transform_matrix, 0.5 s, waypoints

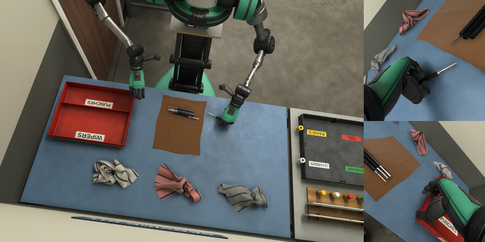R 417 -231 935, 1 0 -100, 98 18 1, 50, tips 15 14 124, 21 79 125, 4 79 125, -12 80 122, -27 82 110. L 472 223 829, 0 0 -100, -93 36 0, 2, tips 18 -34 106, 18 -57 108, 7 -44 65, -10 -43 57, -22 -41 52. Base. Camera 997 -25 2083, -36 2 -93, -13 99 7
right matrix: -0.178 0.984 0.008 0.417 0.984 0.178 0.003 -0.231 0.002 0.008 -1.000 0.935; gripper: 0.050; thumb: 0.015 0.014 0.124; index: 0.021 0.079 0.125; middle: 0.004 0.079 0.125; ring: -0.012 0.080 0.122; little: -0.027 0.082 0.110
left matrix: -0.355 -0.935 0.004 0.472 -0.935 0.355 0.004 0.223 -0.005 -0.003 -1.000 0.829; gripper: 0.002; thumb: 0.018 -0.034 0.106; index: 0.018 -0.057 0.108; middle: 0.007 -0.044 0.065; ring: -0.010 -0.043 0.057; little: -0.022 -0.041 0.052
base: 0.000 0.000 0.000

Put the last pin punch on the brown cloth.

left matrix: -0.355 -0.935 0.005 0.473 -0.935 0.355 0.003 0.223 -0.005 -0.004 -1.000 0.846; gripper: 0.001; thumb: 0.018 -0.037 0.105; index: 0.019 -0.053 0.106; little: -0.021 -0.040 0.053
